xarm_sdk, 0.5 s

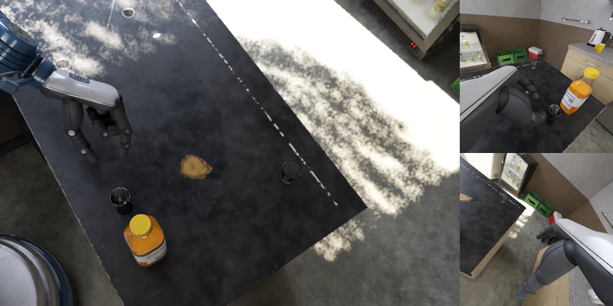R 579 -592 264, 0 0 -100, 100 0 0, 136, tips 21 -15 175, 30 148 177, 6 149 178, -18 150 173, -40 147 146. L 623 -48 163, -17 -61 -77, -96 26 0, 22, tips 21 -36 177, 21 -97 179, 9 -62 105, -14 -57 93, -30 -55 85. Camera 566 -449 987, 31 29 -90, 83 -55 11
right.set_servo_cartesian([578.6, -592.1, 264.0, -179.9, -0.1, 90.0])
right.set_gripper_position(850)
right.move_thumb(21.2, -15.5, 175.3)
right.move_index(29.9, 148.4, 177.0)
right.move_middle(5.6, 149.1, 178.0)
right.move_ring(-17.8, 149.7, 172.7)
right.move_little(-39.9, 147.0, 145.9)
left.set_servo_cartesian([623.4, -48.3, 162.6, -179.8, -39.2, -105.4])
left.set_gripper_position(139)
left.move_thumb(21.2, -36.1, 176.6)
left.move_index(21.4, -97.2, 178.5)
left.move_middle(8.9, -62.0, 105.2)
left.move_ring(-13.9, -57.5, 93.3)
left.move_little(-30.0, -55.2, 84.9)

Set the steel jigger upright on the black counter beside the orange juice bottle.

finish()
